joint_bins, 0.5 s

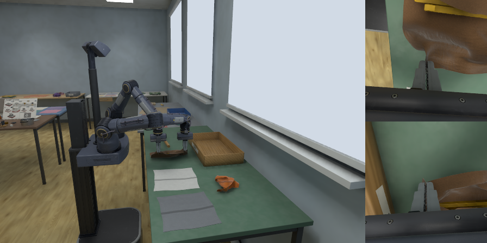R joints 16 72 55 68 -76 83 -46, 591 -119 88, 0 -6 -100, -100 -2 0, 2. L joints -59 62 -25 91 14 43 -56, 396 -121 87, 0 -5 -100, 100 3 0, 2. Torso joints 595. Base. Camera 312 -1622 688, 17 95 -25, 99 -17 0

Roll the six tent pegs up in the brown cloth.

102 129 120 116 127 144 139 5 144 101 135 154 130 112 108 0 128 128 128 128
